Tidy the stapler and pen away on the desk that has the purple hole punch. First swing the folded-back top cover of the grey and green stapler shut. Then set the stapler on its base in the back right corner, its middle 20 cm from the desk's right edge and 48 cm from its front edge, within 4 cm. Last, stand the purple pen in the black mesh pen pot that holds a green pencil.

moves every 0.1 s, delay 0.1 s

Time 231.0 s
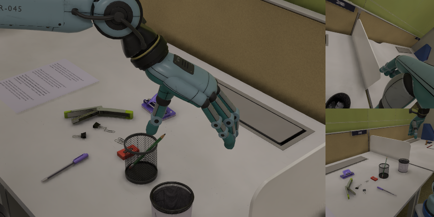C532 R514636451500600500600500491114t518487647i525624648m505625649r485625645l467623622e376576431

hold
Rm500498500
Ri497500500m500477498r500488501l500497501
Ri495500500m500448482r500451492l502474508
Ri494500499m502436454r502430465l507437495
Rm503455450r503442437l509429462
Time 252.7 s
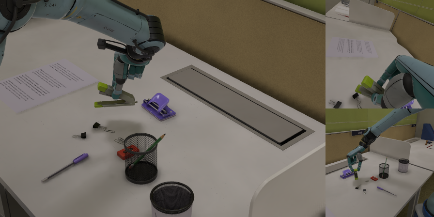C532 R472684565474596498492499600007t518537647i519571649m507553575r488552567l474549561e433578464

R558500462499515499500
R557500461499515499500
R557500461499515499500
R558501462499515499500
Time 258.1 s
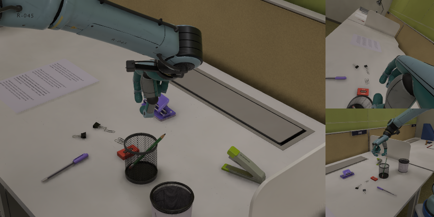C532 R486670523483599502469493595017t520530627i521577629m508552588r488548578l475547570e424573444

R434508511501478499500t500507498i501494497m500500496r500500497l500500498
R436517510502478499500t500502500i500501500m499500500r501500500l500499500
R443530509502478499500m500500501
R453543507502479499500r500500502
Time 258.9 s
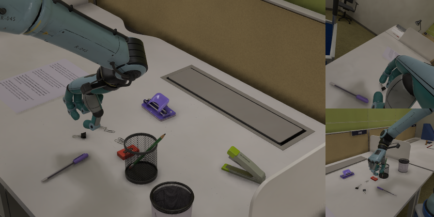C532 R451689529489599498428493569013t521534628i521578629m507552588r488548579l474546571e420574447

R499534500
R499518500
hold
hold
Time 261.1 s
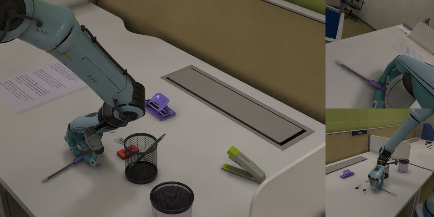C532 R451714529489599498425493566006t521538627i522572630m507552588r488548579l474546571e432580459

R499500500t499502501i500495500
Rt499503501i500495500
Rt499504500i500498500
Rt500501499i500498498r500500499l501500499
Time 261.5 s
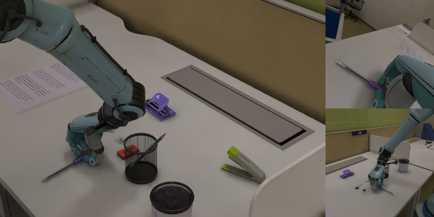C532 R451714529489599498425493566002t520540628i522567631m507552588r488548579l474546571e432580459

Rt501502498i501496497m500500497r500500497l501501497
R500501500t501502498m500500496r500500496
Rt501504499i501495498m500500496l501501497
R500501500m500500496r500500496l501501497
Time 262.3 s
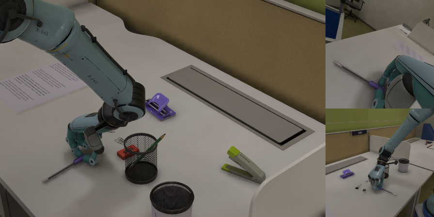C532 R450714529489599498425493566001t521541627i522566629m507552580r488548572l475548565e432580459

Rm500500497r500501497l500501497
hold
Rm500501498r500501497
Rl500501499
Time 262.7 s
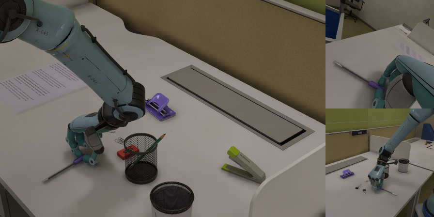C532 R450714529489599498425493566001t521541627i522566629m508552576r489549568l474549561e432580459

hold
R500499499m500501499r499502499
R500496499
R500488500500501500500
R499479500501502499500t501505498
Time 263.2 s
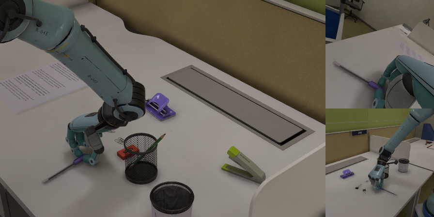C532 R450714528489599498425493566002t521540628i522566629m508554574r488551567l474550561e432580459

R499470500501504495500
R498465499502508490500
R497462499503512486500
R496461499504514483500
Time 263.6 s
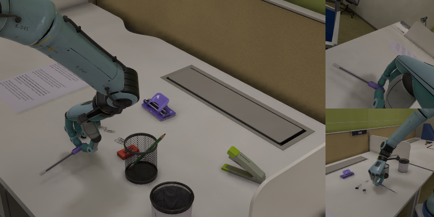C532 R450704529496600500429497571001t521541628i522566629m508554574r488551567l474550561e424577451

R496461499504515482500
R496461500504514482500
R497461500504514483500
R497462500504514483500
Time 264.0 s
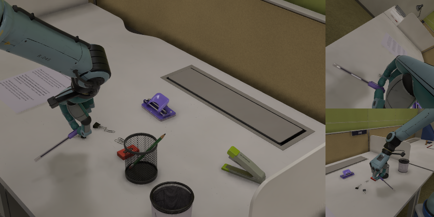C532 R450691528517598503443508582001t521541628i522566629m508554574r488551567l474550561e408574433

R496462500504515482500
R496462500504514482500
R497463500504514482500
R498465500504513484500
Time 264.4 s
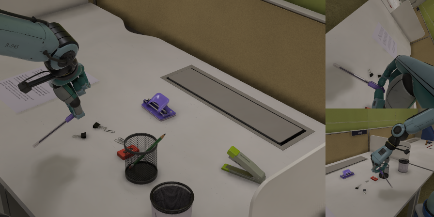C532 R450677528538593502460514591001t521541628i522566629m508554574r488551567l474550561e399574415

R500466501504513484500
R502467500504513484500
R504467500504513484500
R508467498504514483500
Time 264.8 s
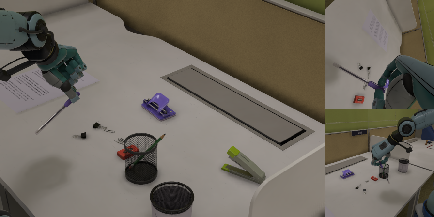C532 R451666528554584498478516596001t521541628i522566629m508554574r488551567l474550561e400576403

R512468497504514482500
R517469496504515482500
R521472495504515482500
R526477493504515482500
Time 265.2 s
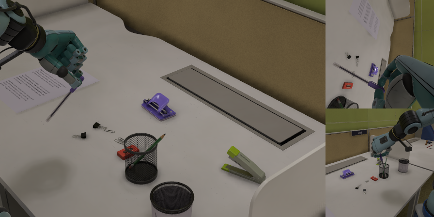C532 R456654526569572492497514599001t521541628i522566629m508554574r488551567l474550561e405578398

R529481492504515481500
R532487491504515481500
R534491491503515481500
R535496490503515481500
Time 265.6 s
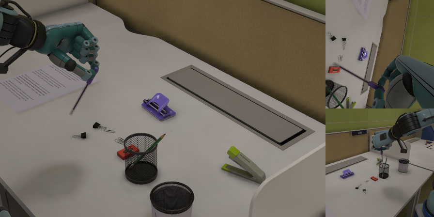C532 R466647523580557482517508598001t521541628i522566629m508554574r488551567l474550561e407578399

R536500490503515482500
R541503488502513484500
R546504486502510487500
R553507483
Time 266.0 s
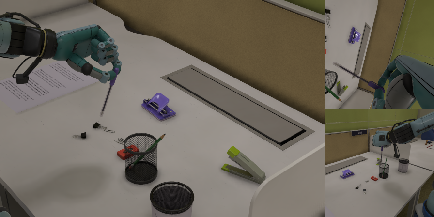C532 R479646520586542471533499594001t521541628i522566629m508554574r488551567l474550561e407578406

R555511481500503496500
R544516484
R529520489499501499500
R514516494
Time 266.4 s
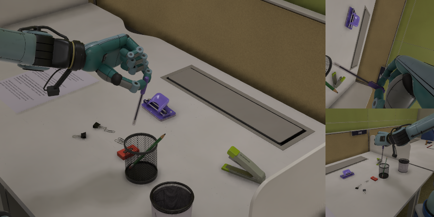C532 R496649514587538468536496593001t521541628i522566629m508554574r488551567l474550561e401578411

hold
hold
hold
hold
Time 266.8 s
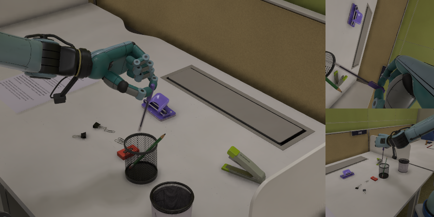C532 R498652513587538467537497593001t521541628i522566629m508554574r488551567l474550561e401579414

R500509500
R500519500
R499532501
R498539501e509500521
R498544501
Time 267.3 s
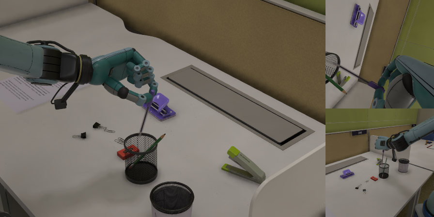C532 R498658513587538467537497593001t521541628i522566629m508554574r488551567l474550561e402579416

R498544501
R498540501
R498535501
R498526501
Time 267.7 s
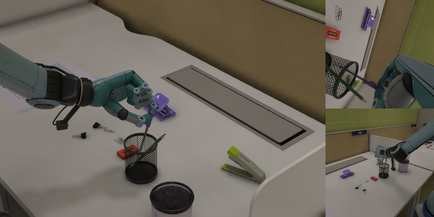C532 R497672514587537467537497593001t521541628i522566629m508554574r488551567l474550561e406580425

R499519500
R499510500
hold
R500501500
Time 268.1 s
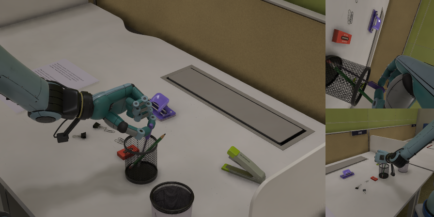C532 R497680514587537467537497593001t521541628i522566629m508554574r488551567l474550561e408581430

hold
hold
hold
Rt500503499i500498500
Rt501500500i500499500
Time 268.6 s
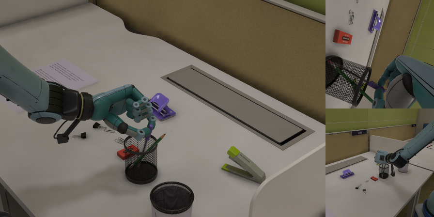C532 R497680514587538467537497593001t521541628i522566629m508554574r488551567l474550561e408581430

Rt500499500i500501500
Rt500499500
Rt500499500i500501499
Rt500499499i500501499
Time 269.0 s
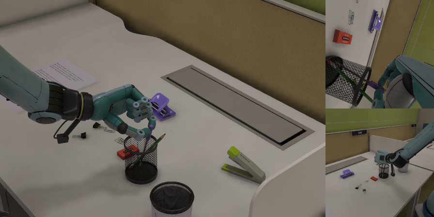C532 R497680514587538467537497593004t521539628i522568630m508554574r488551567l474550561e408581430

Rt500494500i499505499m500500501r500500501
Rt500492501i499510500m500499506r500499502l500499502
Rt499492500i499511500m500499507r500498507l501498506
Rt499497500m500500507r500498505l501498504
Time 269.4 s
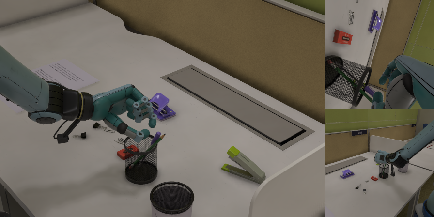C532 R497680514587538467537497593014t521533628i521575629m508553578r488550568l474549562e408581430

Rm500500507r500497505l501497504
Rt500501500m500499506r500498504l501498503
R498497501l501499503
R496491502m500500502r500500503
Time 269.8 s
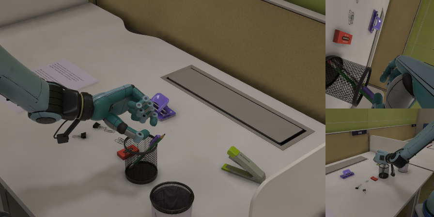C532 R497680514587538467537497593017t520531628i521580629m507552587r488547575l475545568e408581430

R491478503m500500501l500500502
R485464505r500501502l500501502
R480453507
R478448509
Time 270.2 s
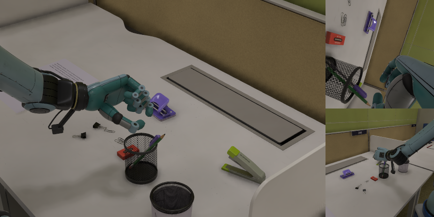C532 R493672515587537467537497593017t520532628i521580629m507552588r488547578l475546570e407580426

R479450508
R482457507
R487469504
R492483503
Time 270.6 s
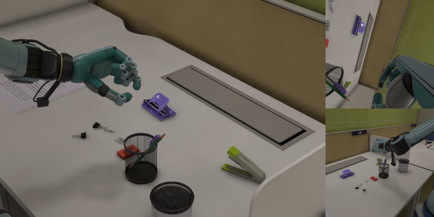C532 R486656518587538467536497593017t520532628i521580629m507552588r488548578l475546571e406578416

R497493501
hold
hold
hold
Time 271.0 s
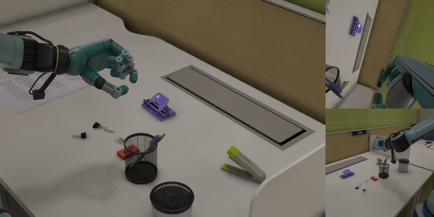C532 R485653518587538467537497593017t520532628i521580629m507552588r488548578l475546571e406578414

hold
hold
hold
hold
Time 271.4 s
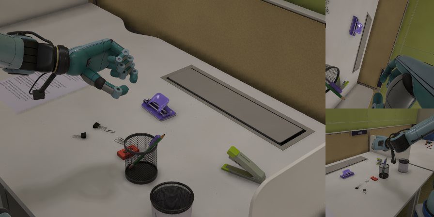C532 R485653518587538467537497593017t520532628i521580629m507552588r488548578l475546571e406578414

hold
hold
hold
hold
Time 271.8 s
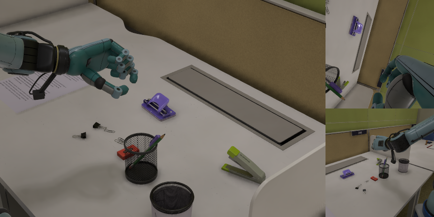C532 R485653518587538467537497593017t520532628i521580629m507552588r488548578l475546571e406578414

done
